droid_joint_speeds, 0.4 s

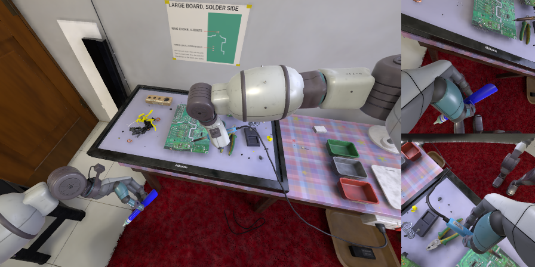R joints 115 30 -103 112 71 -94 -100, 656 -93 781, 66 -19 -72, -75 -24 -62, 13, tips 19 42 152, 31 74 154, 6 76 155. L joints 13 61 -12 125 76 -61 58, 402 225 671, -47 -70 -54, -74 -3 67, 19, tips 21 -37 153, 29 -76 154, 6 -75 154. Torso joints 372. Base. Head 0 52. Camera 230 -1 1315, 62 0 -78, 0 -100 0

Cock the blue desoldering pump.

[-0.15, 0.16, -0.06, 0.51, -0.16, 0.10, 0.51, 1.00, 0.002, 0.000, -0.002, 0.000, 0.000, 0.000, 0.000, 0.000, 0.000, 0.16, -0.10, 0.00, 0.08, -0.08, -0.26, 0.86, 0.97, 0.000, 0.000, 0.000, 0.000, 0.000, 0.000, 0.000, 0.000, 0.000, 0.002, 0.000, 0.000, 0.000, 0.00, 0.00]
